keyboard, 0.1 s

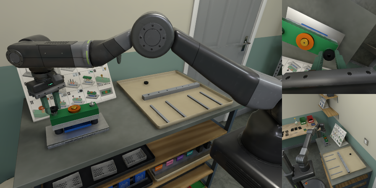R -322 363 536, 0 100 1, -53 0 -85, 30. Base. Camera 499, 1 48 88, 100 -3 0

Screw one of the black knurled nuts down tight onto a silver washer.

> a1 s1 e6 x30
